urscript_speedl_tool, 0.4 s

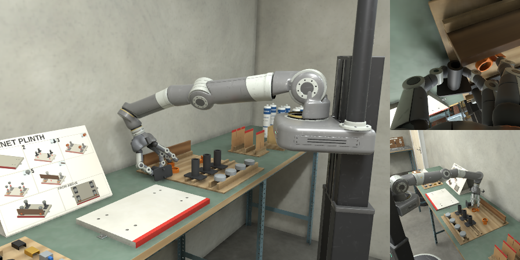R -175 505 1573, 42 91 -6, 73 -29 62, 28, tips 0 -27 174, 30 99 174, 0 24 177, -30 100 174. Base. Camera 535, 0 20 98, 100 -1 0

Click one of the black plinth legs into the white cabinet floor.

speedl(in_tool([-0.063, 0.027, -0.109, 0.00, -0.01, -0.01]), a=5)
rq_move(233)
set_thumb([0.000, 0.000, 0.000])
set_index([0.000, -0.007, 0.003])
set_middle([0.000, 0.000, 0.000])
set_ring([0.000, -0.015, 0.007])
set_base([0.000, 0.000, 0.000])
